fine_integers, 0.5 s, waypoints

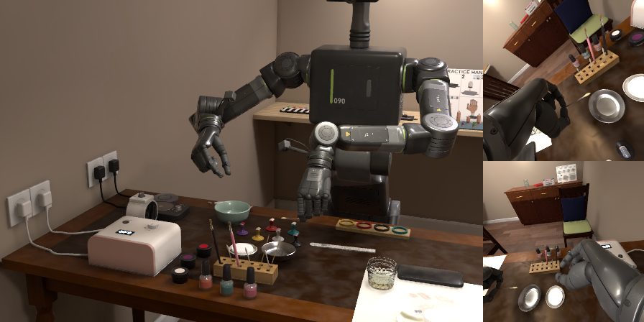R 559 -250 221, 23 63 -74, 94 -34 0, 5, tips 15 33 125, 15 61 126, 6 44 74, -10 40 66, -21 39 59. L 565 -21 116, 0 0 -100, -100 -1 0, 0, tips 18 -38 106, 20 -53 108, 7 -45 64, -10 -42 58, -22 -41 52. Base. Camera 1889 291 662, -90 -33 -28, -35 94 0
55891,-25012,22111,-21271,-14928,-8156,483,1462,3273,12464,1539,6116,12553,624,4396,7419,-953,4027,6601,-2107,3902,5944,56532,-2125,11597,-22337,22071,66,0,1793,-3825,10586,1982,-5307,10769,665,-4462,6401,-1002,-4186,5760,-2177,-4116,5213,0,0,0

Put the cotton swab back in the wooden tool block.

55420,-17797,20364,-18133,-14315,-9343,506,1473,3259,12466,1511,6163,12556,619,4354,7441,-957,4018,6597,-2085,3899,5944,55631,1546,12512,-22433,21967,69,0,1793,-4025,10586,1982,-4807,10469,664,-4470,6403,-1048,-4135,5800,-2144,-4118,5205,1,-14,3
